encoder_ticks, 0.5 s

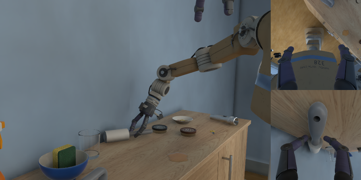R joints 7 72 -15 50 -52 21 -48, 352 -651 30, 55 19 -82, -24 97 7, 44, tips 0 -31 146, 0 30 146. L joints 165 -21 -125 67 -28 87 -60, 279 -53 480, 0 0 -100, 0 -100 0, 126, tips 0 75 146, 0 -74 147. Torso joints 537. Camera 525 510 415, -15 -98 -16, -99 15 0
2123,2864,1881,2616,1456,2289,1498,44,0,-31,146,0,30,146,3929,1813,630,2810,1729,3038,1363,126,0,75,146,0,-74,147,537

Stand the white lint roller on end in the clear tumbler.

2125,2863,1879,2615,1456,2287,1498,34,0,-26,146,0,25,146,3929,1812,630,2810,1730,3038,1363,126,0,75,146,0,-74,147,537
